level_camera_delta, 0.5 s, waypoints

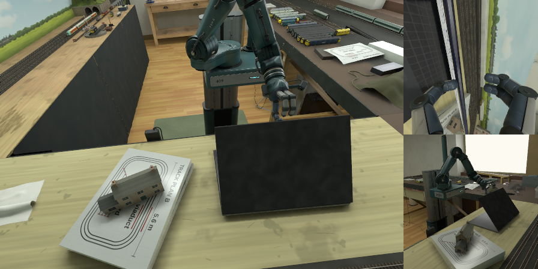R 211 370 431, 6 49 -87, 3 -87 -49, 39, tips 0 -27 108, 10 27 109, -10 26 109. Camera 609, -5 69 72, 100 7 0

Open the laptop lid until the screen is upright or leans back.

R506456401490500500497t500504500i500500500m500500500
